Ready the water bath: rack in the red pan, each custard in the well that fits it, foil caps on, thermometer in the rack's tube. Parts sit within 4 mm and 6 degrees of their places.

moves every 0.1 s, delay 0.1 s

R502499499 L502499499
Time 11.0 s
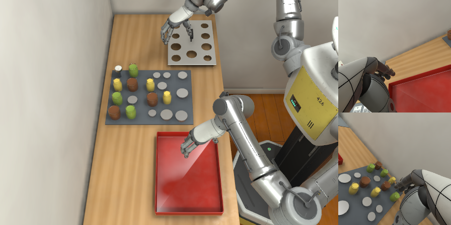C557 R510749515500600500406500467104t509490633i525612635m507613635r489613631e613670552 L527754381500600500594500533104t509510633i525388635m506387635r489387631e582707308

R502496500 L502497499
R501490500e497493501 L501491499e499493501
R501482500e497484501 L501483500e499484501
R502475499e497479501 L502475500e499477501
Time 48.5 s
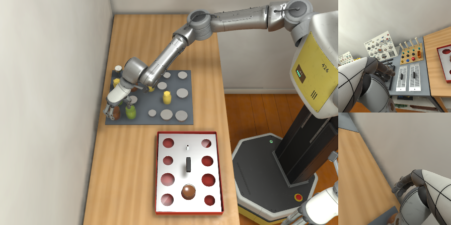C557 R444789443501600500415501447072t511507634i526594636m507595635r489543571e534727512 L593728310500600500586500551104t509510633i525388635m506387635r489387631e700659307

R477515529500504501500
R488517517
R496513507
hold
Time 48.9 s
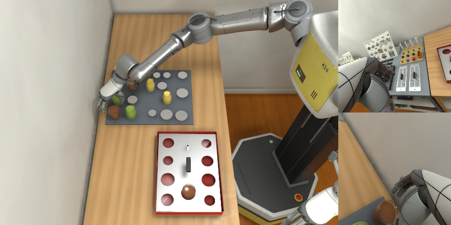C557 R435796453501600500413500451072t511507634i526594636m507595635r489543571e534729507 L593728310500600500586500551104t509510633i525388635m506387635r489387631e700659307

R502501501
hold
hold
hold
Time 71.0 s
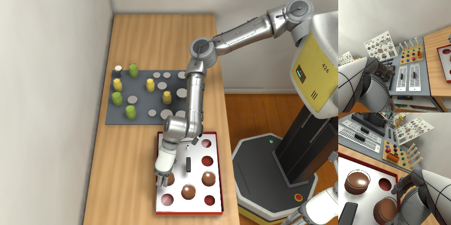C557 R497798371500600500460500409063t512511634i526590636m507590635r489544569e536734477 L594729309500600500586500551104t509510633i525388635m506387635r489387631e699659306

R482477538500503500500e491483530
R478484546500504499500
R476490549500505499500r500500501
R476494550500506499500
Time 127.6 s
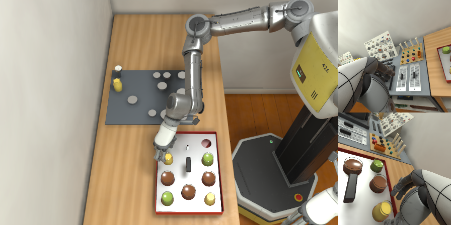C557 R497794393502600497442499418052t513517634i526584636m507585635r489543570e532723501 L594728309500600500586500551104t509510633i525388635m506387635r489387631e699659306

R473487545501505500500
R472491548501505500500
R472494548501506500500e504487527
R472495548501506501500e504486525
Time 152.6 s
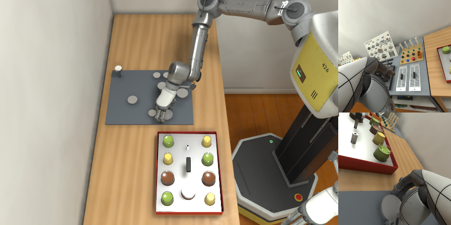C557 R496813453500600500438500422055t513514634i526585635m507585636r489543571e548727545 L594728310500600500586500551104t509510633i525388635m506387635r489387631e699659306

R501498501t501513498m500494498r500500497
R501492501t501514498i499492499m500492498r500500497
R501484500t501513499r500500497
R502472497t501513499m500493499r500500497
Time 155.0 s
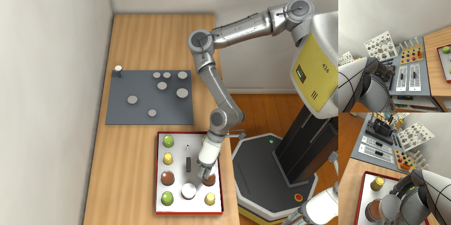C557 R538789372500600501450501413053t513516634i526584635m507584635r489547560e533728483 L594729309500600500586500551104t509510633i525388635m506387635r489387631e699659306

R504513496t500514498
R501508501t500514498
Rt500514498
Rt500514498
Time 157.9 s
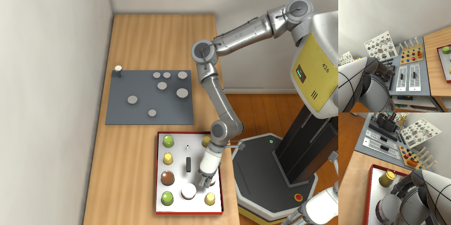C557 R540803370500600500450500413057t512513634i526586635m507586635r489547560e537739479 L594728310500600500586500551104t509510633i525388635m506387635r489387631e699659306

R501490501m500508500r500499506
R499481503r500499506
R493471510r500498504
R485467519r500498504
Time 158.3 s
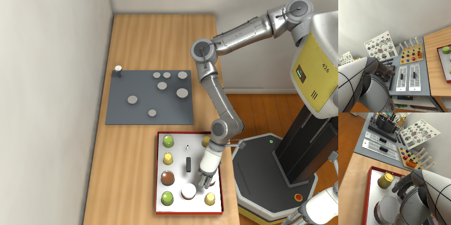C557 R539799370500600500450500413076t511505634i526596635m507597635r489545567e537737480 L594728310500600500586500551104t509510633i525388635m506387635r489387631e699659306

R476470529e488473528
R470478538500501500500e490475536
R468486544e494481542
R469491547e497483543
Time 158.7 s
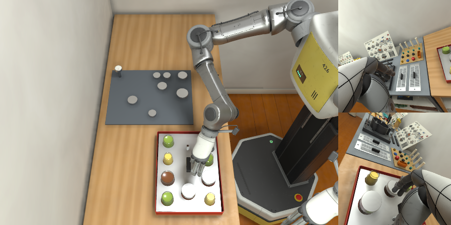C557 R530788380500600500450500414076t511505634i526597635m507597635r489543571e532727491 L594728310500600500586500551104t509510633i525388635m506387635r489387631e699659306

R472495548
R474497549500501500500
R476499551
R479499553501501500500
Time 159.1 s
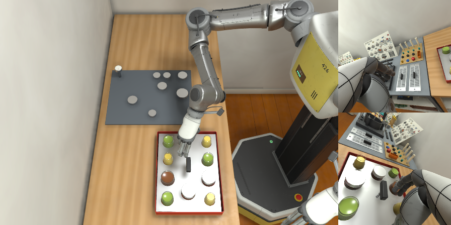C557 R518785399500600499449499414076t511505634i526597635m507597635r489543571e532721510 L594728310500600500586500551104t509510633i525388635m506387635r489387631e699659306

R482499554501501500500e510484543
R486500555e513485543
R489500556500502500500e516485544
R492500556
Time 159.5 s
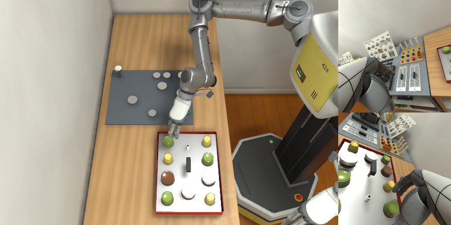C557 R510785421500600500448500415076t511505634i526597635m507597635r489543571e537716529 L594728310500600500586500551104t509510633i525388635m506387635r489387631e699659306

R496502556
R499503556500501499500
R503505556
R505506556
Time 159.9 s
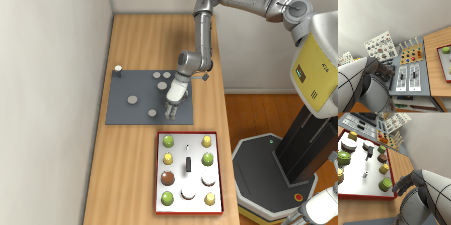C557 R508786444499600500446499416076t511505634i526597635m507597635r489543571e546711547 L594728310500600500586500551104t509510633i525388635m506387635r489387631e699659306

R509509555501501500500
R511512554
R513517551500501499500e528491527
R514522548e526495523
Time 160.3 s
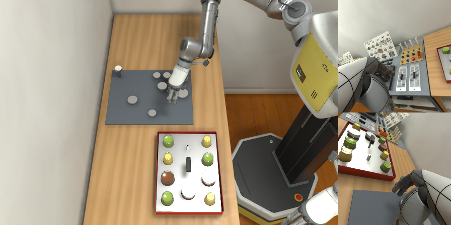C557 R511790467499600500445500416076t511505634i526597635m507597635r489543571e559707563 L594728310500600500586500551104t509510633i525388635m506387635r489387631e699659306

R513530540e520505516
R511536530e515515511
R506531517e507517504
R503524507e502516500
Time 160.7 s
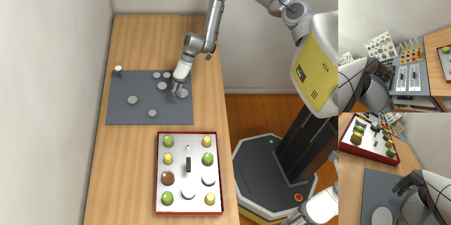C557 R516801483500600500445500417076t511505634i526597635m507597635r489543571e568708571 L594728310500600500586500551104t509510633i525388635m506387635r489387631e699659306

R502512501e499510498
R501504500e500506499
Re500501500
hold
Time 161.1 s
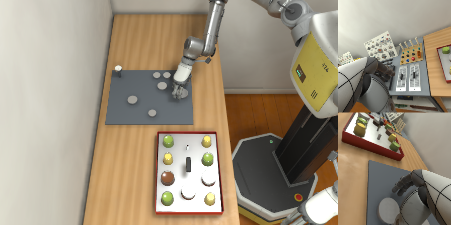C557 R516808485501600500445500417076t511505634i526597635m507597635r489543571e569712571 L593728310500600500586500551104t509510633i525388635m506387635r489387631e699659306

hold
R501505501t500503500i500498500m500498500
R500510501t501506500i500494500m500495500
R500512501m500495500
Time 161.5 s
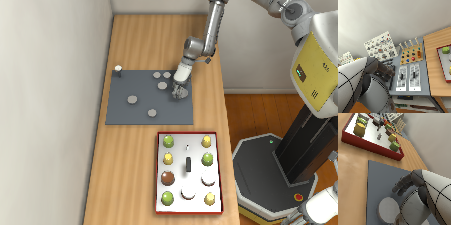C557 R516809485500600500445500417076t511505634i526596635m507597635r489543571e569713571 L594728310500600500586500551104t509510633i525388635m506387635r489387631e699659306

R501510500t501505500i500494500m500495500
Rt501505500i500495500m500495500
Rt501505500i500495500m500495500
Rt501504500i500495500m500495500
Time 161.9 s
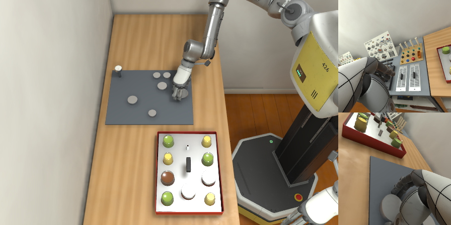C557 R516813485500600500445500417061t512512634i526588635m507590635r489543571e569716570 L593728310500600500586500551104t509510633i525388635m506387635r489387631e699659306

Rt501504500i500495500m500495500
Rt500499500i499500500m500495500
Rt500501500i499499500m500499500
Rt500507500i499497500m500499500r500500499
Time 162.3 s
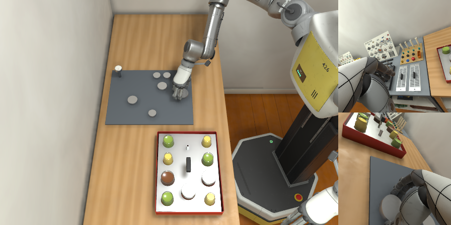C557 R516813485500600500445500417055t513514634i526585635m507585635r489543571e569716570 L594728310500600500586500551104t509510633i525388635m506387635r489387631e699659306

Rt501513499i500494499m500497499r500500497
Rt501515499m500495499
Rt501513499i500494500r500500497
R501493500t501513499i499492500m500493499r500500497
R500484499t501513498i499491499r500500497
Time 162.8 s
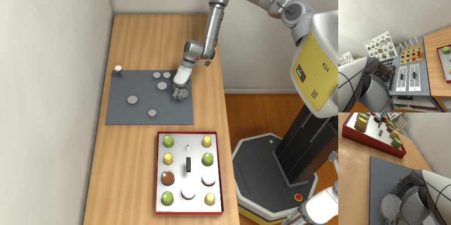C557 R516813485500600500445500417053t513516634i526585635m507585635r489543568e569716570 L593728310500600500586500551104t509510633i525388635m506387635r489387631e699659306

R499472496t501513499r500500497
R497464490t501514499i499492499r500501497
R494461479t501514498i499493499r500501497
R490461468t501514498r500501497
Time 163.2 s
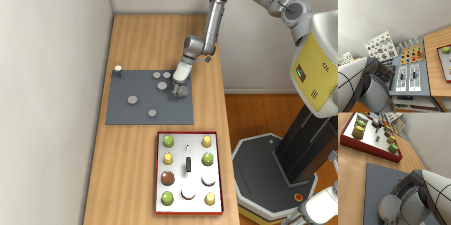C557 R516805484500600500445500417053t513515634i526584635m507584635r489543565e568710570 L593728310500600500586500551104t509510633i525388635m506387635r489387631e699659306

R488467459t501514498r500501498e473489478
R487474454t501514498
R487480450500499500500t501514498r500502499
R487484449t501514498
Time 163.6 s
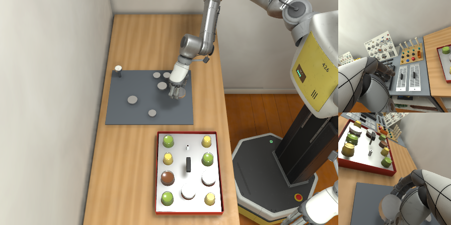C557 R511791470500600500445500417053t513515634i526584635m507584635r489545561e558705563 L594728310500600500586500551104t509510633i525388635m506387635r489387631e699659306

R488489448500499501500t501514498
R489492447500499501500t501514498
R489494447500498501500t501514498
R490495446t501514498e473507453
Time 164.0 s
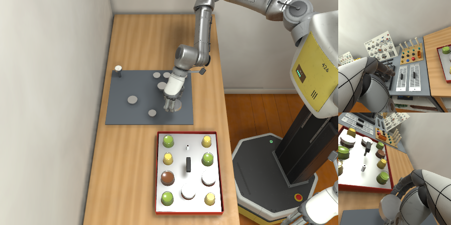C557 R505785446501600500446501416053t513515634i526584635m507584635r489547560e546708548 L593728310500600500586500551104t509510633i525388635m506387635r489387631e699659306

R491497446t501514498e476508452
R492498446499499501500t501514498e479508451
R493499446t501514498
R494500447499499501500t501514499
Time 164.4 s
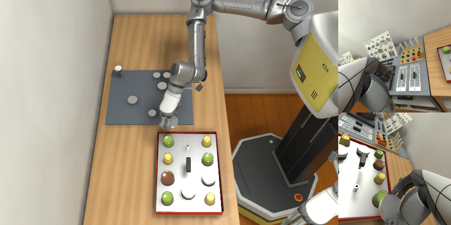C557 R501784423501600501448501415053t513516634i526584635m507584635r489547560e536711528 L593728310500600500586500551104t509510633i525388635m506387635r489387631e699659306

R495500447t501514499
R496501447500499501500t501514498
R497501446t501514498
R497503447499499501500t501514498e496505445
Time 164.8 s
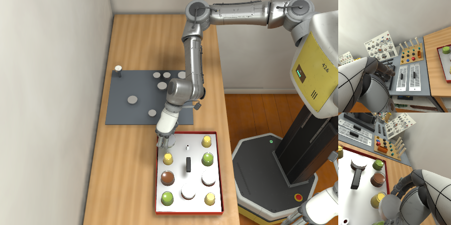C557 R498785401501600501449501414053t513515634i526584635m507584635r489547560e531714507 L594728310500600500586500551104t509510633i525388635m506387635r489387631e699659306

R498504448499499501500t501514498
R499506451t501514498
R500508459499499501500t501514498
R500511470t501514498
